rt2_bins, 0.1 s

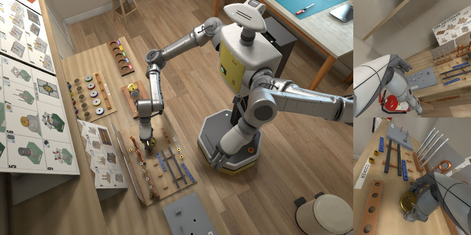R 652 65 874, 0 0 -100, 49 87 0, 60, tips 12 12 134, 26 88 136, 7 89 136, -11 44 66. L 425 441 1286, 0 -1 -100, -96 -27 0, 104, tips 9 10 133, 25 -112 135, 6 -113 135, -11 -113 131. Base. Camera 652 682 2061, -14 -50 -85, -91 40 -8

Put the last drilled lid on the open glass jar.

0 127 128 131 128 128 125 142 128 128 128 128 128 128 128 128 128 128 128 128 128 128 128 128 128 128 0 128 128 128 128 128 128 128 128 128 128 128 128 128 128 128
